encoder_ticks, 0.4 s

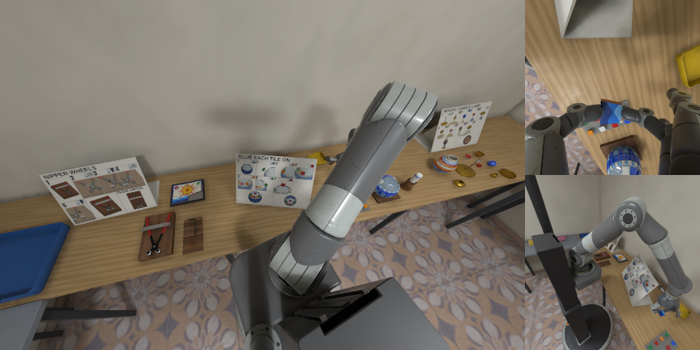R joints 66 41 9 100 -20 44 -29, 354 -489 157, 2 -3 -100, 82 -57 3, 28, tips 0 -28 158, 30 98 175, 0 23 160, -30 96 176. Torso joints 860. Base. Head -25 53. Camera 8 125 922, 55 -26 -79, -42 -91 0
2798,2515,2148,3187,1815,2545,1722,28,0,-28,158,30,98,175,0,23,160,-30,96,176,860,0,0,2048,1764,2646

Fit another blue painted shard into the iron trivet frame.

2784,2337,2170,3304,1832,2535,1744,13,0,-18,154,30,95,176,0,8,153,-30,94,176,860,0,0,2048,1765,2646
